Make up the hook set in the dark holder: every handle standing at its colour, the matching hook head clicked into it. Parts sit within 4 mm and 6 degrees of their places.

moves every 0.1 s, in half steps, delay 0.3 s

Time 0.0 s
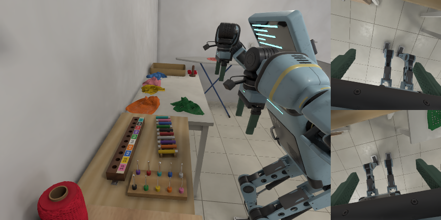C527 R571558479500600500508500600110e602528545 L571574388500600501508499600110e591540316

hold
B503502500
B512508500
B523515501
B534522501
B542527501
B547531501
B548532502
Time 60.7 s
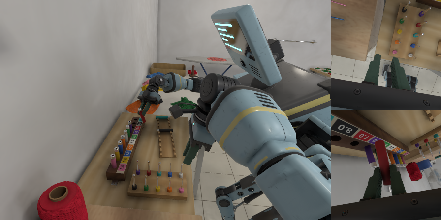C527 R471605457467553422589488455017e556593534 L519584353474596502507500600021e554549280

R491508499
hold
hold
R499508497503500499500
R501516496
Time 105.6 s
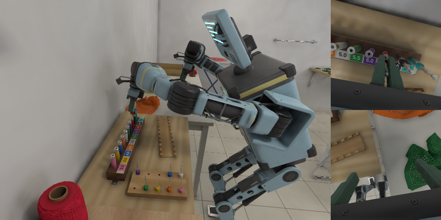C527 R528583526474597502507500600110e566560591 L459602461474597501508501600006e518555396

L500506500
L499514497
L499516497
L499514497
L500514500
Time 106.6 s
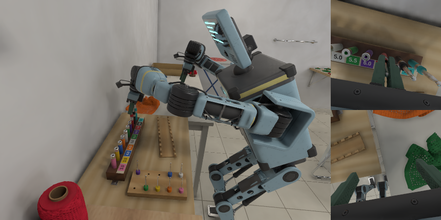C527 R528583526474596502507500600110e566560591 L459607461474596502507500600006e517557397

hold
L498532499
L498520499
L498506499
L498496499
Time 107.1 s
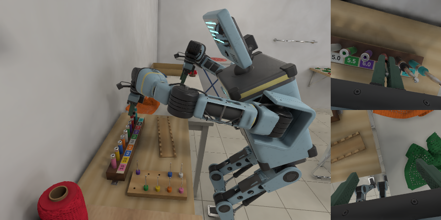C527 R528583526474596502507500600110e566560591 L459608461473596503507499600006e517558396

L498490499
hold
hold
hold
L500506500
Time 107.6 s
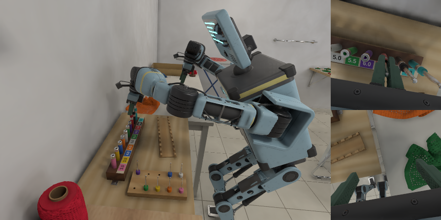C527 R528583526474597502507500600110e566560591 L458607461474597502507500600006e517558397

L500510500500500500515
L501508498
hold
L500502500
L504500501
L527494496
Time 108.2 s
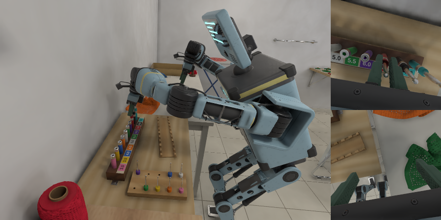C527 R528583526474597502507500600110e566560591 L459608461474597502507500600021e517558396

L549486484499496502500e506474458
L552488446499482502500e509474432
L544496407500466500500
L531506387501444498500
L520508386501426498500
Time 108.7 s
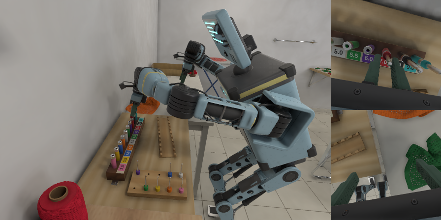C527 R527583526474597502507500600110e566560591 L464607460473596501506500600021e517556391

L514510392498420499500
L512508395498418499500
L514508395500418500500
L517508394500420500500e523500443
L516508396500420500500e525498447
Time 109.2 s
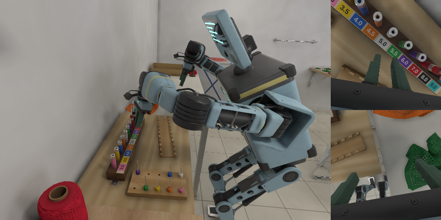C527 R528583526474597502507500600110e566560591 L472608432477596488453500588021e522554370

L515508397500422500500
L515512393500432500500
L513506393500446500500
L512508412500468500500
L509506443500488500500
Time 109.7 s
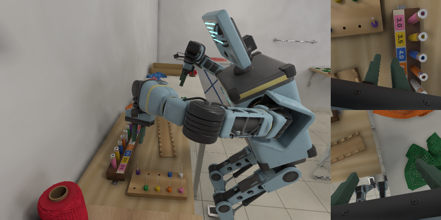C527 R528583526474597502507500600110e566560591 L476610403492597476405500532021e528555355

L504502472
L501500491498500499500
hold
hold
hold
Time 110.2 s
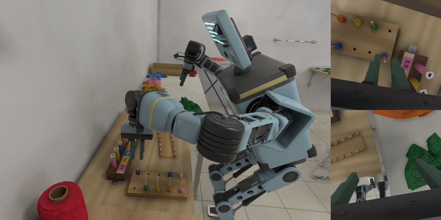C527 R528583526474597502507500600110e566560591 L479612383499597475400500505021e535557343

hold
L499500502
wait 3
L498522499
L498546499
L498560499e494518501
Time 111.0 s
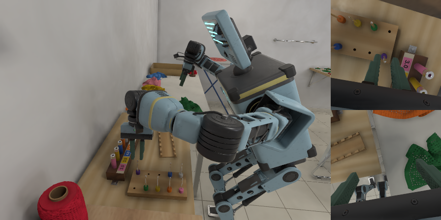C527 R528583526474597502507500600110e566560591 L479612383499597474400500505021e535557344

L498560499
L500548500
L500536500
L500518500
L500508500500500500479
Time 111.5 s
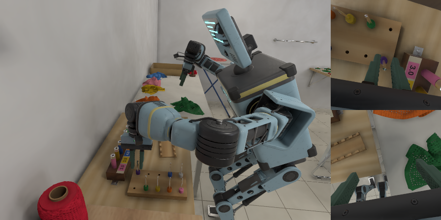C527 R527583526474597502507500600110e566559591 L478625383499597474400500505021e534561344

hold
hold
hold
L500496500
L500472500
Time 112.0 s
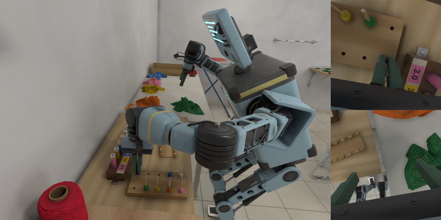C527 R528583526474597502507500600110e566559591 L478628383499597474400500505005e534563344

L501442503500504500500
L497410512500518500500
L491396528500534500500
L483408556500554500500e491454528
L472434579500572500500e478464545
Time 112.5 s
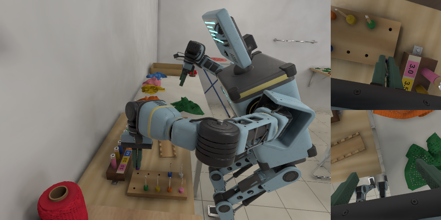C527 R527583526474597502507500600110e566559591 L478619383498597474400500508005e534561344

L468466596499578497500e469482554
L465490604501580498500e468494556
L466500607500580500500e469498558
L466500609500580500500e470504560
L468500611500580500500e473502563
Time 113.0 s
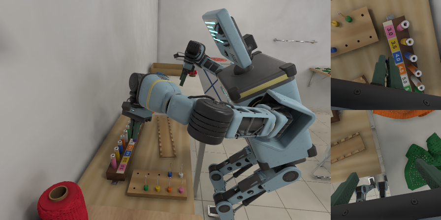C527 R528583526474597502507500600110e566559591 L472601403484597480423501563005e530551353

L468502611500578500500
L468500611500568500500
L469502609501554498500
L474504591502534501500
L483506563502514501500
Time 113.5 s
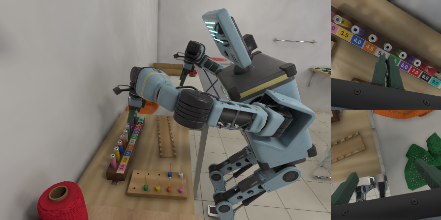C527 R528583526474597502507500600110e566559591 L463601433475597495486501599005e522552370

L491504532
hold
hold
hold
L499508497
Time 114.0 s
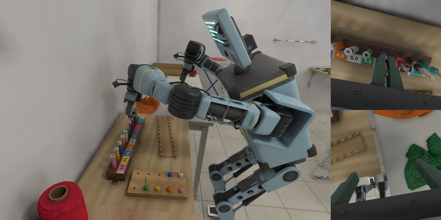C527 R528583526474597502507500600110e566559591 L458602451475597501507500600005e518554388

L499514497
L499516497
L498512499
L500514500
L500516500
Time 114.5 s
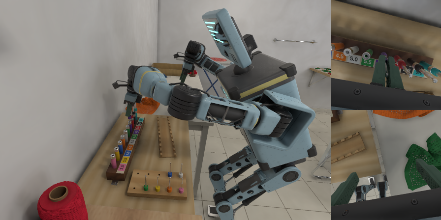C527 R528583526474597502507500600110e566559591 L458604451475597502507500600005e518555388

L500524500
L500534500
L500536500
L498536499498500499500
L498536499
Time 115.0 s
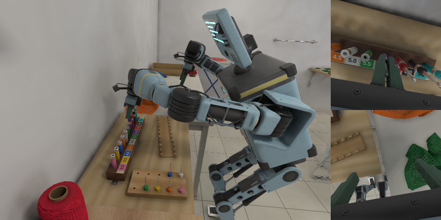C527 R528583526474596502507500600110e566559591 L458607451474597502507500600005e517557388

L498532499
L498520499
L498506499
L499498497
L501492498
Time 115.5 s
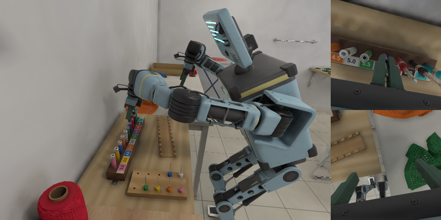C527 R528583526474596502507500600110e566559591 L458608451473596502507500600005e517558387

L500490500
hold
L500498500
hold
hold
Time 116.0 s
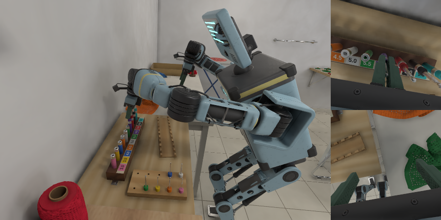C527 R528583526474597502507500600110e566559591 L458607451474597501507501600005e517557388

L500506500
L500512500500500500516
L500510500
hold
hold
hold
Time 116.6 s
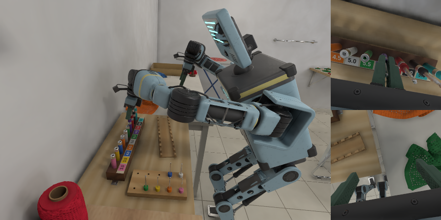C527 R528583526474597502507500600110e566559591 L458608451474597501507501600005e517557388

hold
L503500499
L526488498
L549474487500498500500
L558476448500484500500
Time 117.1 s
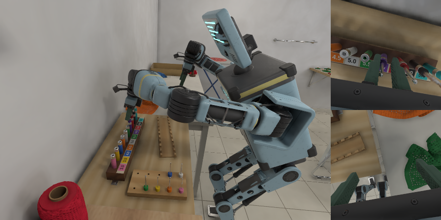C527 R528583526474597502507500600110e566559591 L458608451474597501507501600021e517557388

L557488406500468500500e525482404
L544502383500446500500e532488401
L534510376500426500500e533494414
L529514376500418500500e533496424
L529512376500416500500
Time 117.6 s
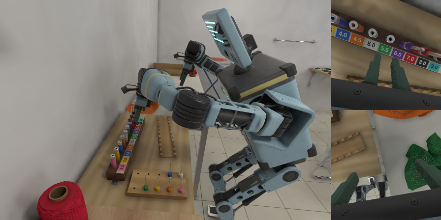C527 R528583526474597502507500600110e566559592 L471604437474597497490501600021e521553373

L529514376500414500500
L530514378500416500500
L531514379500416500500
L530514381500420500500
L530514381498434499500e552510439
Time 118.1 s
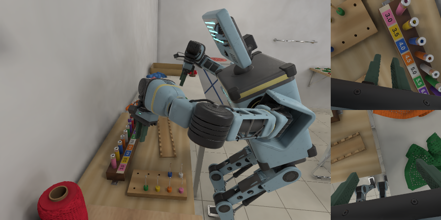C527 R528583526474597502507500600110e566560591 L479608403483597480423500564021e530553351

L529512387498450499500
L522508412500472500500
L515506438500490500500
L508504469
L503502492
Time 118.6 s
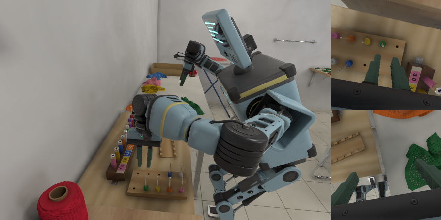C527 R528583526474597502507500600110e566560591 L487611371498597474400500507021e544557334

hold
hold
hold
hold
L497520501
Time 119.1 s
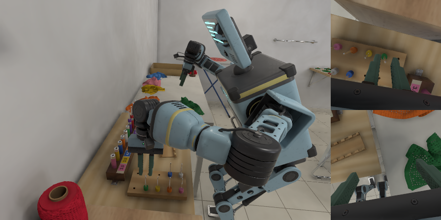C527 R528583526474597502507500600110e566560591 L488612365499597474400500505021e549559330

L496544499
L497558498
L498560499
L500548500
L502534501
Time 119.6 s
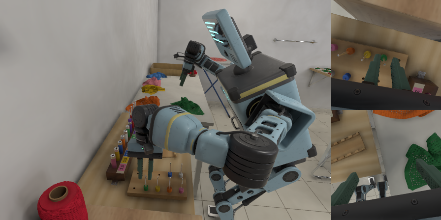C527 R528583526474597502507500600110e566560591 L488618365499597474400500506021e548561330

L500518500499500502500
L500508500499498502479
L500502500
hold
hold
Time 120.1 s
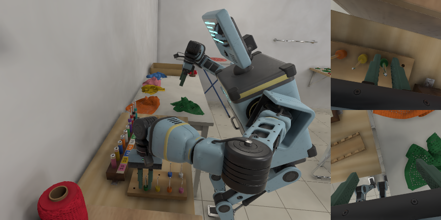C527 R528583526474597502507500600110e566560591 L488628365498597474400500505021e547565330

L500496500
L500470500500502500500e502484501
L499438502501504498500e503470502
L493406514501516498500
L488392533500532500500
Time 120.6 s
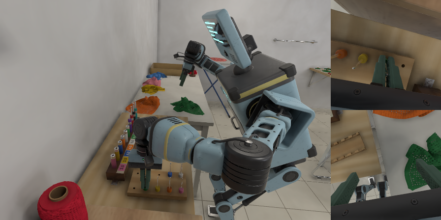C527 R528583526474597502507500600110e566560591 L488627365498597474400500505004e547565330

L473408563500554500500
L460440593498570499500
L450470613500580500500e450472558
L447492621501584498500
L449502622500584500500
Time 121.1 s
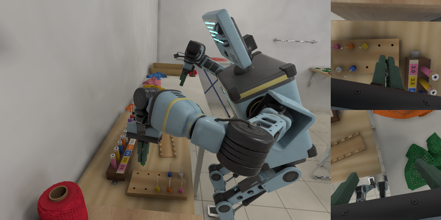C527 R528583526474596502507500600110e566560591 L483603375491597476407500536004e545556333

L449504625502584501500
L449500625502582501500
L449500625500580500500
L451502621500568500500e459504588
L456502615500550500500e466500592
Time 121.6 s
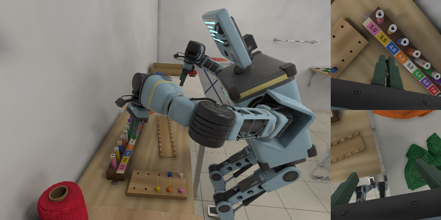C527 R528583526474597502507500600110e566559591 L470601408477597490460500592004e531552351

L464504591502528501500
L473506566502512501500
L485506533
hold
hold
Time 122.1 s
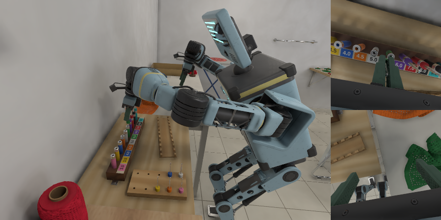C527 R528583526474597502507500600110e566559591 L458602438475597501507500600004e520553375

hold
hold
hold
L501506498
L501514498
L501516498
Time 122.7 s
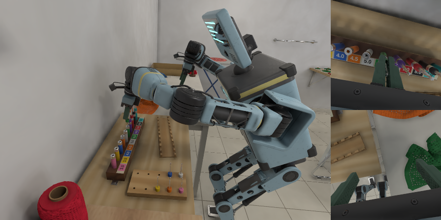C527 R528583526474597502507500600110e566559591 L457602441474597502507500600004e519554379

L500512500
L500512500
L500516500
L500524500
L500536500
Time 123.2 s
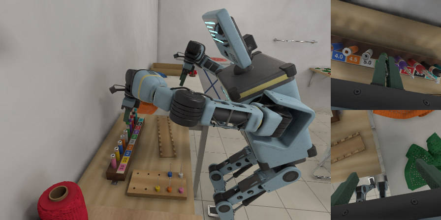C527 R528583526474597502507500600110e566560591 L457605440474597502507500600004e519555379

L497538501
L498542499
hold
hold
L498520499
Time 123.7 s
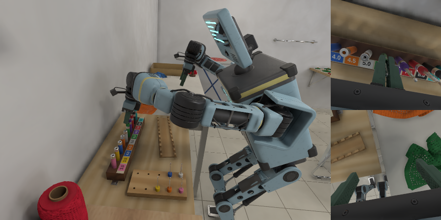C527 R528583526474596502507500600110e566559591 L457608440473596502507500600004e519557378

L500506500
L500498500
L500490500
hold
hold
hold
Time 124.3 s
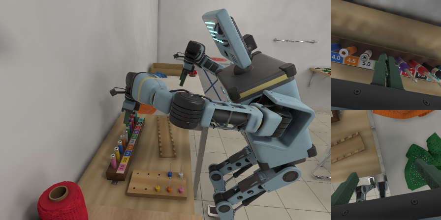C527 R527583526474597502507500600110e566560591 L457608441474597502507500600004e519557378

hold
L500506500
L500512500500500500517
hold
hold
L500502500
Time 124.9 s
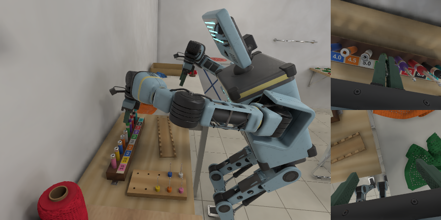C527 R528583526474597502507500600110e566559591 L457607440474597502507500600004e519557378

L506500499
L528494497
L554486487500498500500
L576488461500484500500
L589496437500466500500e531482420
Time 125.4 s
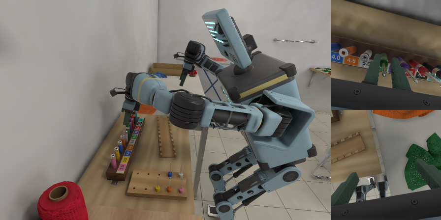C527 R527583526474597502507500600110e566559591 L458608440474597502507500600021e519557378

L588504421500444500500e534480427
L579508416500426500500
L575510415500418500500
L573510414500416500500
L574510417501418498500
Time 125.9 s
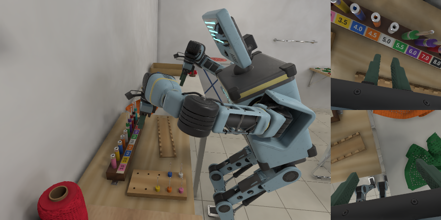C527 R528583526474597502507500600110e566560591 L478607428474596496483500598021e525553361

L574508417501418498500e540498447
L574508417498418499500
L575510418498420499500
L578510417498430499500
L577510416498446499500
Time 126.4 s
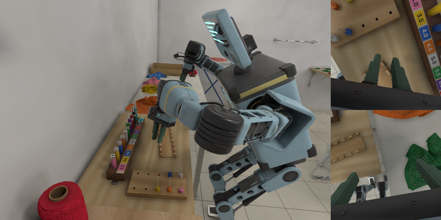C527 R528583526474597502507500600110e566560591 L498609405484597480419499559021e535553345

L561508433500468500500
L542506454501486498500
L522502478
hold
hold
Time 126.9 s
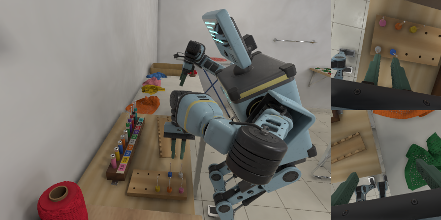C527 R528583526474597502507500600110e566560591 L518612384497597474400499507021e552557328

hold
hold
hold
L501522498
L502544497e501508498
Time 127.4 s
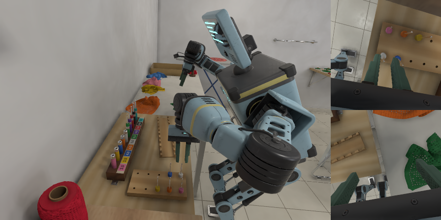C527 R528583526474597502507500600110e566560591 L520612381499597474400500505021e555559325

L501556496
L498560499499500502500
L500550500
L502534501
L500518500
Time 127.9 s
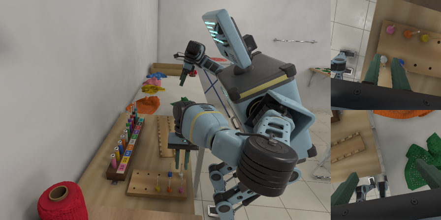C527 R528583526474597502507500600110e566560591 L520621380499597474400500505021e555560325

L500508500500500500479
hold
hold
hold
L500494500
